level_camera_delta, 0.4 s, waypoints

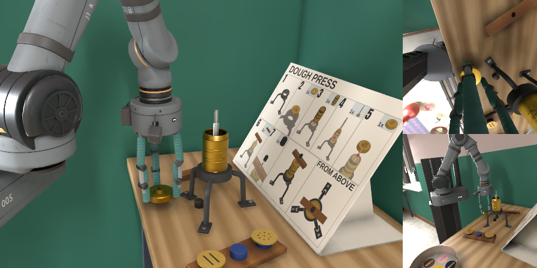R -83 402 759, 2 100 1, 69 -2 73, 58. Base. Camera 438, 0 34 94, 100 -1 0

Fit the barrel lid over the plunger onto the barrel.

R511348503522471476494
